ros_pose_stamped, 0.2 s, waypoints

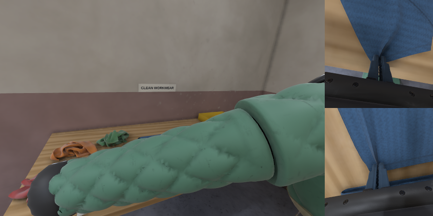R 624 -318 15, 0 0 -100, 100 0 0, 2. L 479 185 16, 21 -1 -98, 0 -100 1, 4. Base. Camera 9 594 531, 87 -40 -28, -40 -91 7
right_pose: {position: {x: 0.6241, y: -0.3184, z: 0.0146}, orientation: {x: 0.706, y: 0.708, z: 0.001, w: 0.002}}
right_gripper: {position: 0.0022}
left_pose: {position: {x: 0.4792, y: 0.1852, z: 0.0160}, orientation: {x: 0.994, y: 0.002, z: 0.107, w: 0.003}}
left_gripper: {position: 0.0040}
base: {forward: 0.0000, left: 0.0000, turn_left: 0.000}

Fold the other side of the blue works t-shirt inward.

right_pose: {position: {x: 0.6248, y: -0.3189, z: 0.0150}, orientation: {x: 0.706, y: 0.708, z: -0.001, w: 0.000}}
right_gripper: {position: 0.0000}
left_pose: {position: {x: 0.4822, y: 0.1857, z: 0.0223}, orientation: {x: 0.995, y: 0.001, z: 0.101, w: 0.000}}
left_gripper: {position: 0.0065}
base: {forward: -0.0002, left: 0.0000, turn_left: 0.000}
